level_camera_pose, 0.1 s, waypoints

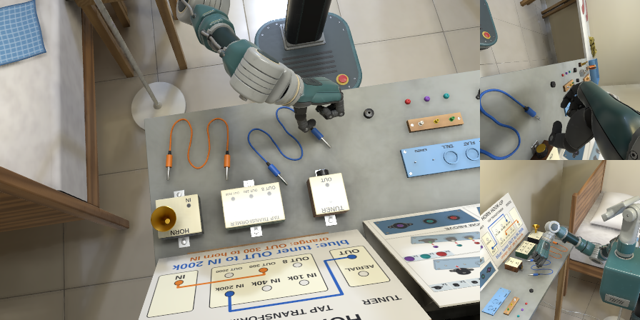R 145 751 301, 30 85 -43, 82 0 57, 16, tips 17 25 106, 17 68 108, 6 44 74, -10 40 66, -22 39 60. Camera 835, -3 96 28, 100 3 0
R536688325530585457582500557016t500500500i500500500m500500500r500500500l500500500

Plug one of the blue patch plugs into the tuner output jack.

R537690327537584461574499567015i500501500r500499500
